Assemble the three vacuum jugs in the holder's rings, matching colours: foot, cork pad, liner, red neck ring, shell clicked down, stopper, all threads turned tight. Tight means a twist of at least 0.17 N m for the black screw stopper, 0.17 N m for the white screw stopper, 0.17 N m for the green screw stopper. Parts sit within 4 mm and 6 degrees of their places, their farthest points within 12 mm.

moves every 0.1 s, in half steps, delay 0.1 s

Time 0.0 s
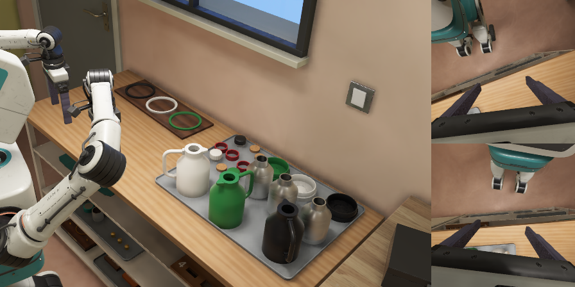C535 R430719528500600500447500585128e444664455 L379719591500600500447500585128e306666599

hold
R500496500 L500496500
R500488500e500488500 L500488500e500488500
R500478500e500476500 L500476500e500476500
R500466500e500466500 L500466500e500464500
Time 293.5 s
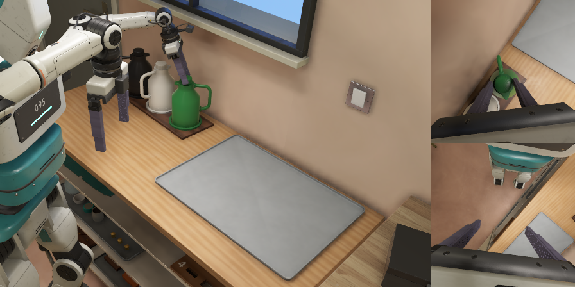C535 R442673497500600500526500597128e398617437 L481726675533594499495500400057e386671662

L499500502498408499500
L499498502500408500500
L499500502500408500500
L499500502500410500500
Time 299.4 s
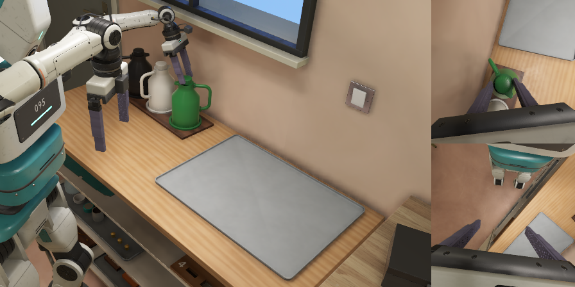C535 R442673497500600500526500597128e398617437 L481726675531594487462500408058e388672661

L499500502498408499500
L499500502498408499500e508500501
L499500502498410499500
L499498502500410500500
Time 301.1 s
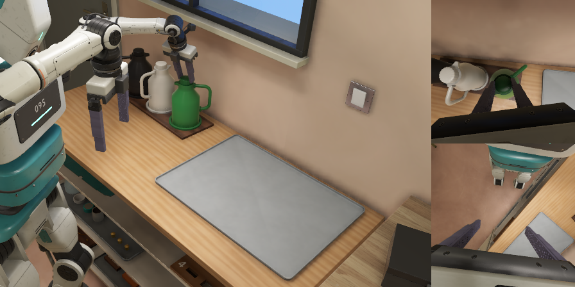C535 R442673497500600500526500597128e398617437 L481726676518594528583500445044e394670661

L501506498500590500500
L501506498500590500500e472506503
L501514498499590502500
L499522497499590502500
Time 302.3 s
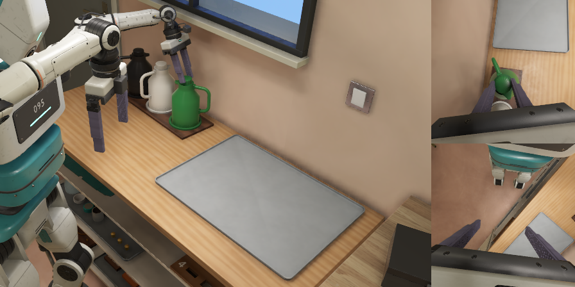C535 R442673496500600501526499597128e398617437 L481726674530594482448500414044e392671661

L497506501501510503517
L497502501
hold
L500500500501502503500
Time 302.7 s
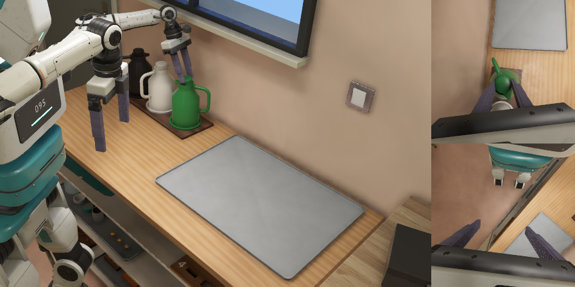C535 R442673497500600500526500597128e398617437 L481726675529594481446500416045e392671661

L500498500
L500488500
L500474500
L497458497
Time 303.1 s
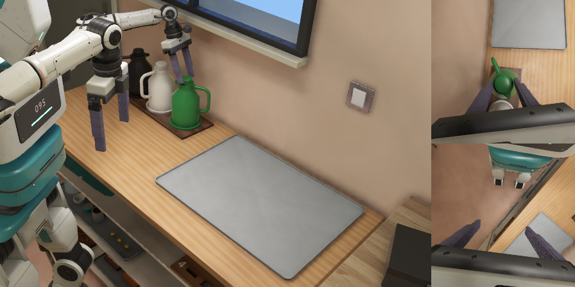C535 R442673497500600500526500597128e398617437 L481726675528594481445500416061e393671661

L489452490
Re500498500 L470462471e470510502
L451478452500500500513e446514503
L437486437e428516501
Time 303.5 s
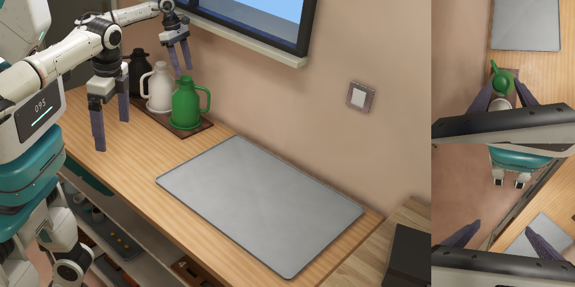C535 R442673497500600500526500597128e398617437 L479717673528594482445500417061e390671661

L429488428
L429486428
L436486434
L453490452
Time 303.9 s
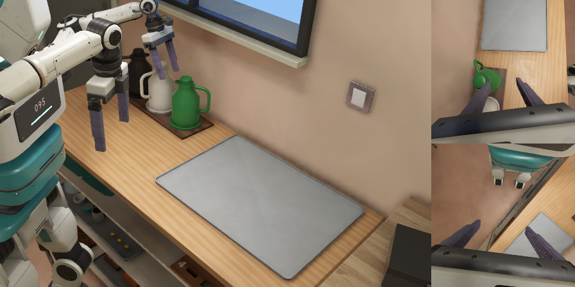C535 R442673497500600500526500597128e398617437 L463713658529594482445501416074e374674661

L470494469
L486498485
hold
hold
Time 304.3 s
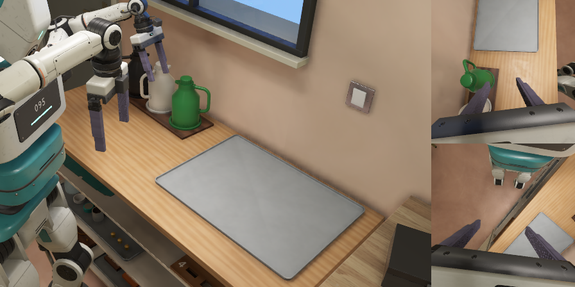C535 R442673497500600500526500597128e398617437 L456711650528594482445500417074e367675660

hold
hold
hold
hold
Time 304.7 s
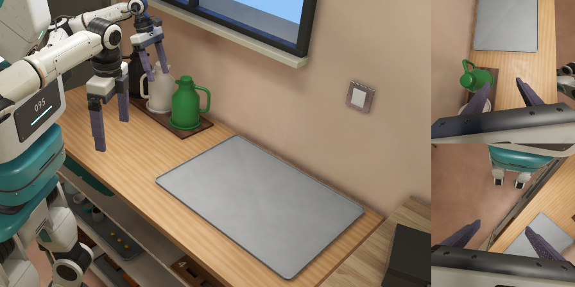C535 R442673497500600500526500597128e398617437 L456711650528594481445500417074e367675660

hold
hold
hold
hold
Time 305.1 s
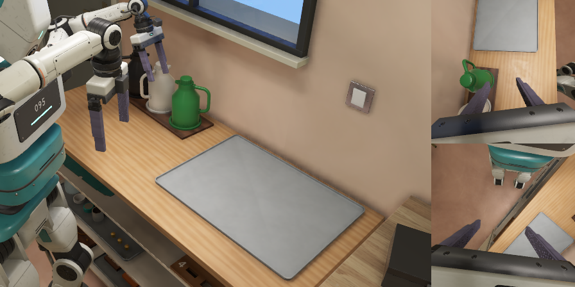C535 R442673497500600500526500597128e398617437 L456711650528594481445500417074e367675660

hold
hold
hold
hold
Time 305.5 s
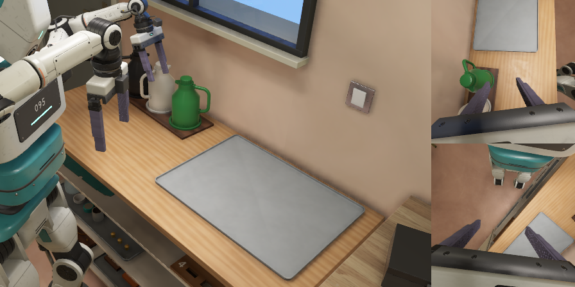C535 R442673497500600500526500597128e398617437 L456711650528594481445500417074e367675660

done
